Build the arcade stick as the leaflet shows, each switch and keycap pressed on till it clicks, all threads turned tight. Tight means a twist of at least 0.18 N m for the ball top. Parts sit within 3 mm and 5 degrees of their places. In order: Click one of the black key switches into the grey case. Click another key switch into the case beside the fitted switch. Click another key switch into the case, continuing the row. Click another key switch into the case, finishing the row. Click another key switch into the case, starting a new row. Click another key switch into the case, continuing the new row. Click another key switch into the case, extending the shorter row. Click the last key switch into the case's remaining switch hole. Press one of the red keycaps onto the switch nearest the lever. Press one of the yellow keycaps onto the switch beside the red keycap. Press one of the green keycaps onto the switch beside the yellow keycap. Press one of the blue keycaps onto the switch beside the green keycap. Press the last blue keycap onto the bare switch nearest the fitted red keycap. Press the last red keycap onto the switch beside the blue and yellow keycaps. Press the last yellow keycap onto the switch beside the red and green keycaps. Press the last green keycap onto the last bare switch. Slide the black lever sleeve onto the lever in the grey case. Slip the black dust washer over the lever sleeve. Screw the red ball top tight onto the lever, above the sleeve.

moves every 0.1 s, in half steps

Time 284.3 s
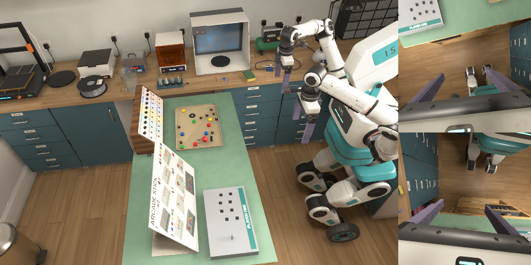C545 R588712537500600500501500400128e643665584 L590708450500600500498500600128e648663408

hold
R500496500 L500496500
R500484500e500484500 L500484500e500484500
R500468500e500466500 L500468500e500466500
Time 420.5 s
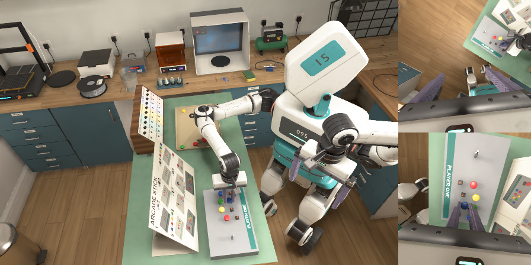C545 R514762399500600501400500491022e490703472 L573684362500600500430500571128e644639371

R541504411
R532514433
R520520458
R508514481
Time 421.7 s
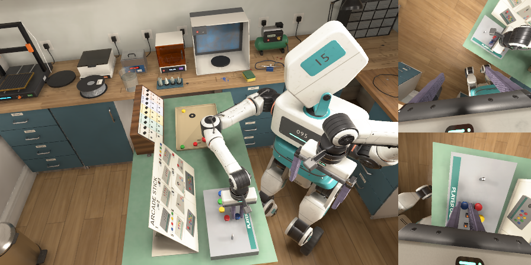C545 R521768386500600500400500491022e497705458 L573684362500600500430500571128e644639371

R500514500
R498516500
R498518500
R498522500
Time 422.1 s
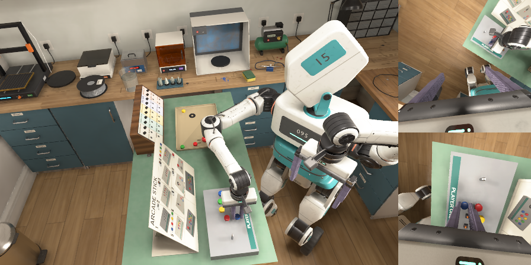C545 R521769386500600500400500491022e497706458 L573684363500600500430500571128e644639371

R498512500
R500498502
R500496500
hold
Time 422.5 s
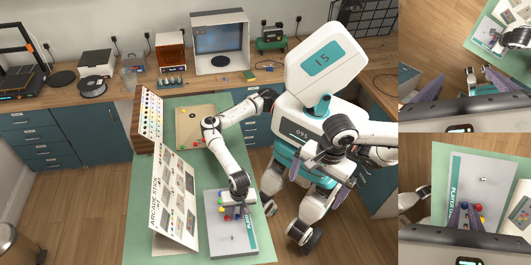C545 R521769386500600500400500491022e497706458 L572685362500600500430500571128e644640371

hold
hold
R500496500500500500510
R500496500500500500507
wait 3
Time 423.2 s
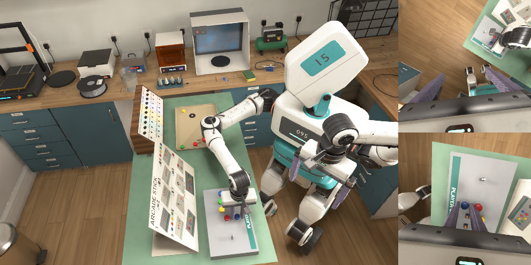C545 R520768386500600500400500491029e497705458 L573684362500600500430500571128e644639371

hold
R498498502
R497480508500502500500
R494462519500504500506
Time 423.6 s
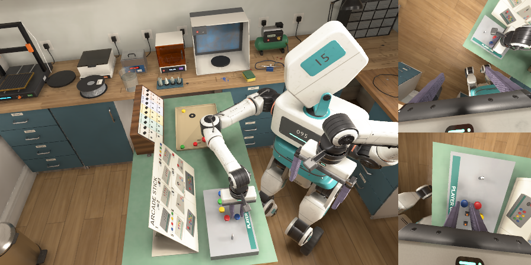C545 R520765388500600500400500492029e497704458 L573685362500600500430500571128e644639371

R482458544500506500500
R469464573500510500500
R463476588500514498500
R463490594500514498500
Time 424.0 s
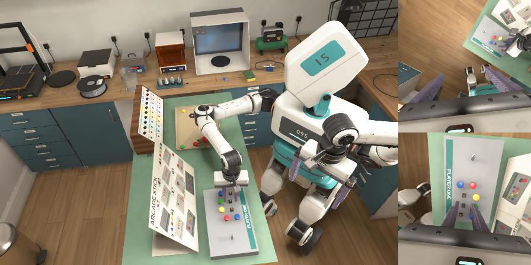C545 R513758404500600499400500500035e490702472 L573684362500600500430500571128e644639371

R461498596502514500500
R461500596502516500500
R461502594502516500500e488496600
R461502594502514500500
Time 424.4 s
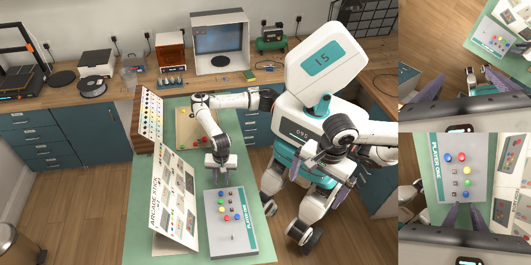C545 R505758425500600499401500512035e486702494 L573685362500600500430500571128e644640371

R461500594502514498500
R461500596502514498500
R461500596502514500500
R463500594502514500500
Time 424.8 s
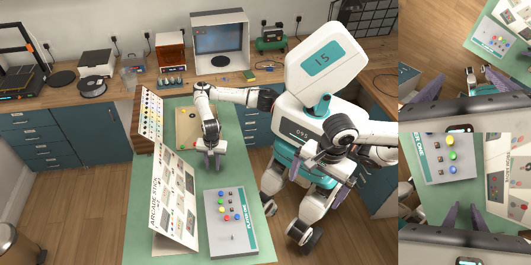C545 R496758446500600499403500522035e488703518 L573684362500600500430500571128e644640371

R463500594502514500500
R461500594502514500500
R459500594502516500500
R461500594502514500500
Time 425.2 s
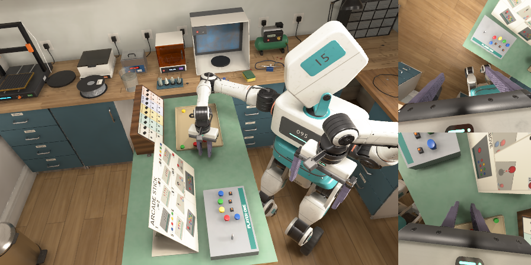C545 R487758467500600499406501534035e496704538 L573684362500600500430500571128e644640371

R461500594502514500500
R461502594502514502500
R461506594502514502500
R461514592502514500500
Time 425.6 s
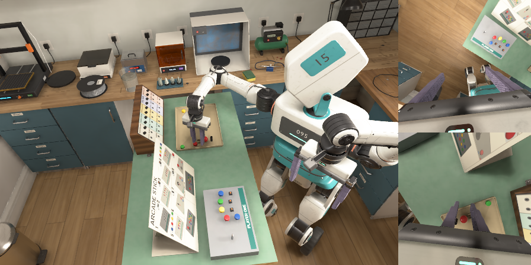C545 R479759487500600500410500543035e508704554 L573684362500600500430500571128e644640371

R464532584500514500500
R471550571500512500500e542504536
R482552546e522504520
R492544519502502502500e509502507
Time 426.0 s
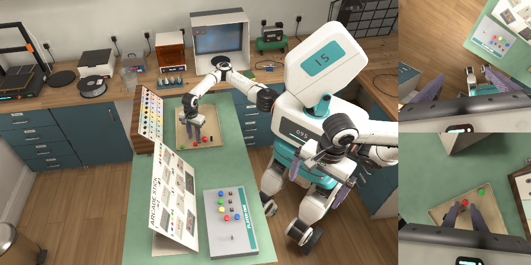C545 R474769500501600500413501549035e517705561 L572684362500600500430500572128e644640371

R497524506
R500508502
hold
hold
R498518498
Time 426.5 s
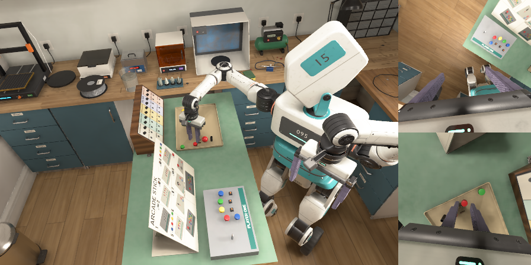C545 R473771501500600500413500550035e518704562 L573684362500600500430500571128e644640371

R498536500
R500542500
R500536500
R500522500
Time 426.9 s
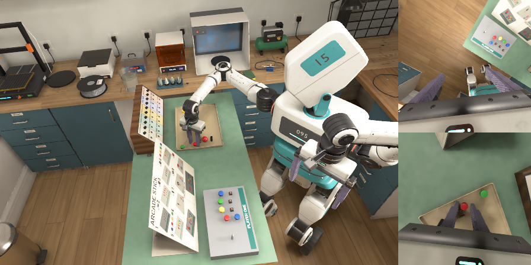C545 R473779501500600500413500549035e517704561 L573684362500600500430500571128e644640371

hold
hold
R500498500500500500465
hold
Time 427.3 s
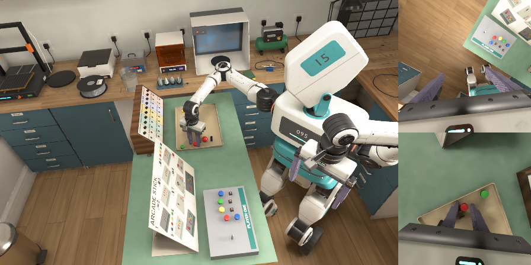C545 R473780501500600500413500549032e517704561 L573684362500600500430500571128e644640371

hold
hold
R500496500
R500478498
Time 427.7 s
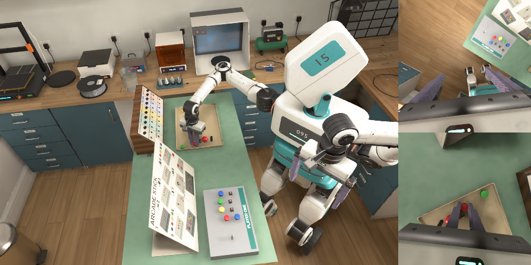C545 R473779501500600500413500549022e517704561 L573684362500600500430500571128e644640371

R501456494
R510434477500496500500
R520426454500492498500
R527440431500490498500
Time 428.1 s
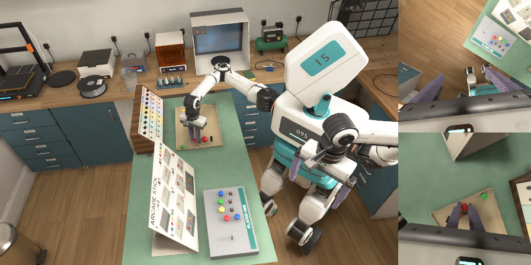C545 R476765493500600500411500546022e515704559 L573684362500600500430500571128e644640371

R534464414500486498500
R539482406500484500500
R541494402500484500500
R539500402500484500500
